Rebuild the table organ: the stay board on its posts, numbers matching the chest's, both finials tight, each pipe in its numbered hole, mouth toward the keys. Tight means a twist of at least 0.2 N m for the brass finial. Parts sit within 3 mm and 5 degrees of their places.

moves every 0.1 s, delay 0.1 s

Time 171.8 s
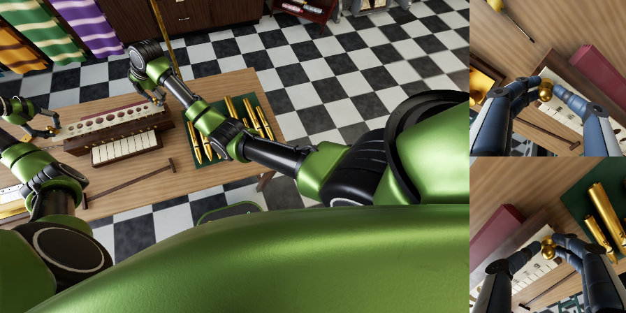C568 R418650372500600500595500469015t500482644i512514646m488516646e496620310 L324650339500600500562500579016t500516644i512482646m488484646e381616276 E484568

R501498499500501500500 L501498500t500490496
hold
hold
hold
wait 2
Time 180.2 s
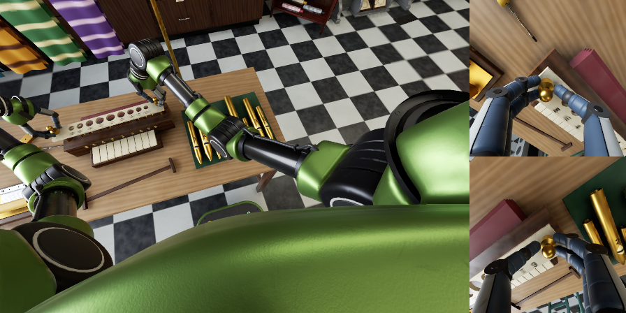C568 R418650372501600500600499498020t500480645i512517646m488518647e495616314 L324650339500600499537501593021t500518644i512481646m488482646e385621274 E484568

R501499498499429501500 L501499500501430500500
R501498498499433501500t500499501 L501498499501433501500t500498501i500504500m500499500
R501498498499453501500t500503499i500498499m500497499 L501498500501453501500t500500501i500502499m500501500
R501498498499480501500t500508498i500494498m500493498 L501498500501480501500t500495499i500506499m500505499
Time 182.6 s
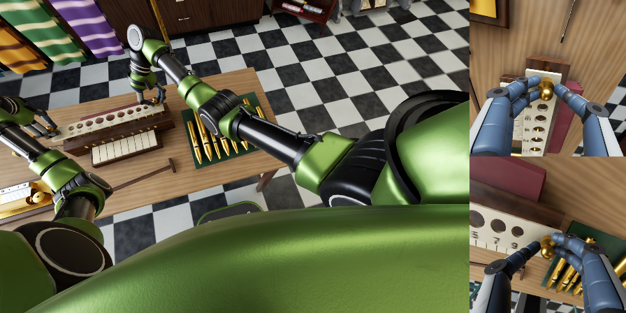C568 R418650372501600500578499563016t500481644i512513646m488515646e491604321 L324650339501600499468501595017t500517645i512481647m488485646e392627272 E484568

R501498499501571501500i500492497 L502498499501571500500t500489495i500511496m500509497
R501498500501567501500t500509497i500494498m500493498 L502498500501568500500t500491497i500509497m500507498
R501498500501547502500t500503499i500498499m500498499 L501497500501548499500t500497499i500503499m500502499
R500498500501520502500t500499500i500501500m500501500 L501497500501521499500t500501500i500499500m500499500
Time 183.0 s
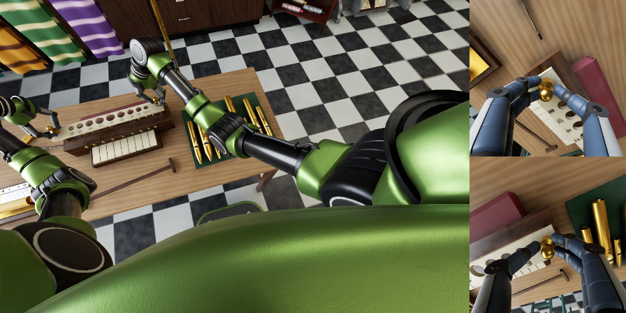C568 R418650372501600499599499489016t500481644i512513646m488515646e495617313 L324650339499600499544501590016t500516644i512482646m488486646e384619274 E484568

R501499499500485501500t500498500i500502500m500502500 L501498501501485499500t500503500i500498500m500498500
R501499499500457500500t500497500m500501499 L500498501500457500500t500503500i500498500m500498500
R501499498500439500500t500498500 L500498500500439500500
R501499498500431500500 L501499500500432500500
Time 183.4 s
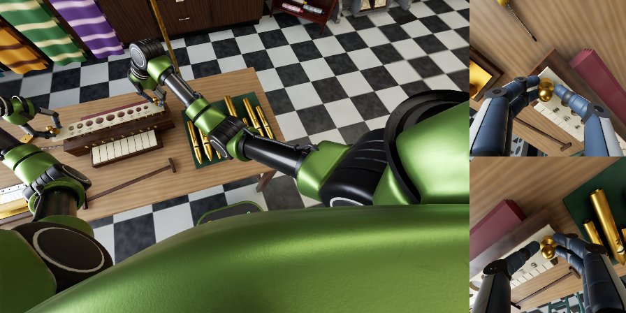C568 R418650372500600500599500489020t500479645i512516646m488517646e495618312 L324650339500600499545500590021t500519644i512480646m488482647e383619275 E484568

R501498498499429501500t500501500i500502500m500502500 L501499499501430501500m500501499
R501498498499433501500t500502501i500500501m500498501 L501498499501433501500t500498501i500504500m500503500
R501498498499453502500t500503501m500498501 L501498500501453501500t500497501i500505500
R501498497499480501500t500501500i500499500m500501500 L501498500501480501500i500505500
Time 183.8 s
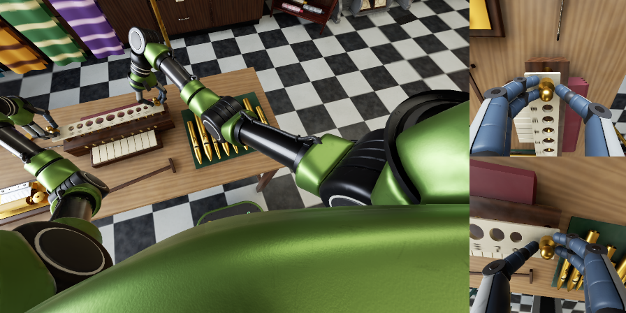C568 R418650372501600501578499563022t500478645i512517646m488518646e491605321 L324650339501600499468501595022t500520645i512480647m488483646e391627272 E484568

R502498499499515501500t500504498i500496498m500498498 L501499500500515501500t500497499i500503499m500503499
R502499499500543500500t500507497i500493497m500495498 L502499499500543501500t500492496i500507497m500507497
R502499500500561500500t500503498i500497498m500498499 L502499499500561500500t500490495i500509496m500509496
R501499499500569500500t500504498i500498499m500498499 L502498499500569500500t500492497i500508497m500506498
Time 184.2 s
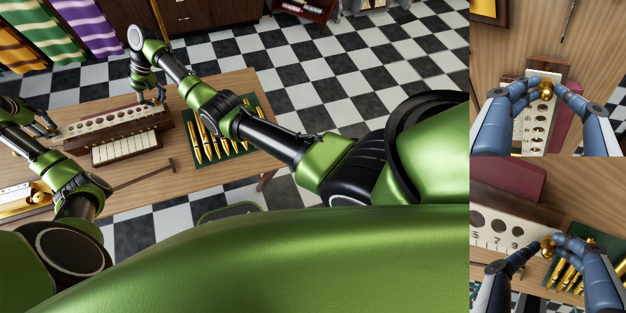C568 R418650372500600500578500563017t500481645i512514646m488516645e491605321 L324650339500600499468501595017t500517645i512482647m488485646e392627272 E484568

R501499500500571501500t500506498i500497499m500497499 L502497499501571500500t500490496i500509497m500507498
R501498500501568501500t500507498m500496499 L501497500502568500500
R501498500501549502500t500508498i500495499m500495499 L501497500502549499500t500489496i500511496m500508497
Rt500510497i500494498m500494498 L501497501501528499500
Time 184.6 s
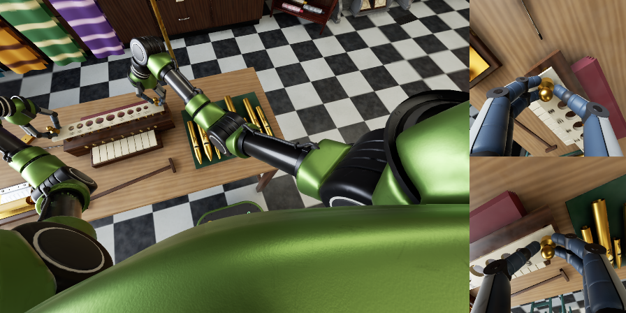C568 R418650372501600499599499489017t500481644i512514645m488516645e495617313 L324651339499600499544501590016t500516644i512482646m488486646e384619274 E484568

R501498500501510501500i500493498m500493498 L501497501
Rt500511496i500491497m500491497
hold
hold
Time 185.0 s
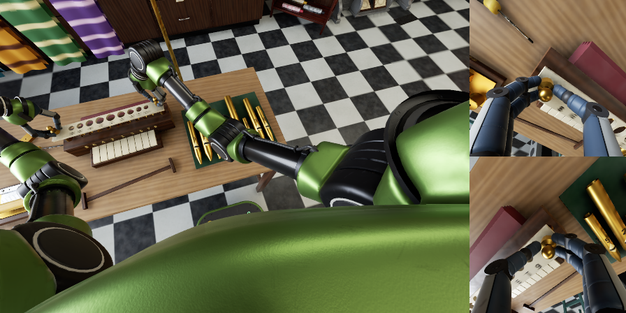C568 R418650372500600500594500467016t500482644i512514646m488516646e496620310 L324651339500600499564500577015t500516644i512482646m488485646e381615276 E484568

R501499499 L501499499500500500500
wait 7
R501499500500499500500t500507498i500494498m500493498 L501498500500499500500t500493498i500508498m500506499
R501499500500494500500t500502499i500498499m500498499 L501497501501494501500t500498499i500502499m500502499
R501499499500475500500t500499500i500501500m500501500 L500497502501475501500t500501500i500499500m500499500
